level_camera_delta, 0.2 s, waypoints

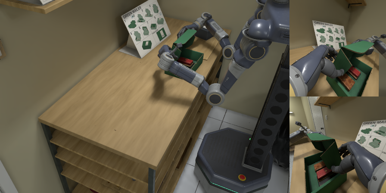R 265 808 1536, -21 61 -76, -92 -40 -6, 48, tips 15 15 125, 21 79 126, 4 77 125, -12 78 122, -28 80 109. L 167 795 1356, 55 58 61, 56 29 -78, 47, tips 15 -16 124, 21 -78 126, 4 -77 125, -13 -78 122, -28 -80 109. Base. Camera 1762, 0 64 77, 100 0 0

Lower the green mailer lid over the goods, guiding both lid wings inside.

R513523493513500529495t500503499i500496500m500500500r500500500l500500500 L515525493515500531498t500498499i500502500m499500500r500500500l500500500 B500499500
